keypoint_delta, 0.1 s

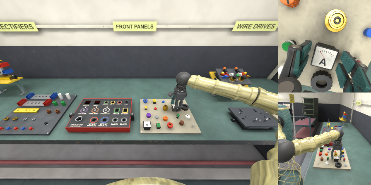R 271 573 576, 0 100 0, 1 0 100, 64. Base. Head -12 38. Camera 1428, 0 61 79, 100 0 0

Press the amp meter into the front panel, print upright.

R501500499500499540499499460 B500500500 E500500
